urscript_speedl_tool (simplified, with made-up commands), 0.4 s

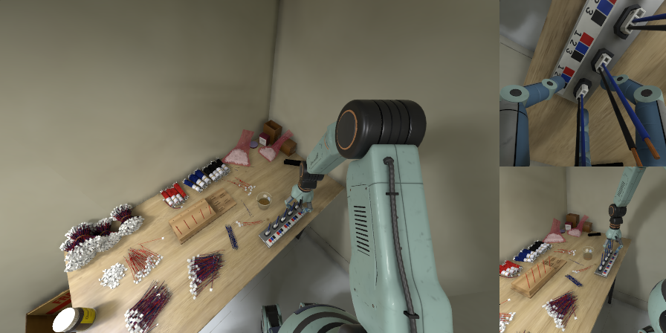R 223 754 416, 0 100 0, -65 0 76, 53, tips 0 -35 147, 30 17 147, -30 17 146. Base. Camera 796, 0 75 66, 100 0 0

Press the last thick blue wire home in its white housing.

speedl(in_tool([0.000, -0.001, 0.004, 0.00, 0.00, 0.00]), a=5)
rq_move(160)
set_thumb([0.000, 0.000, 0.000])
set_index([0.000, 0.000, 0.000])
set_middle([0.000, 0.000, 0.000])
set_base([0.000, 0.000, 0.000])
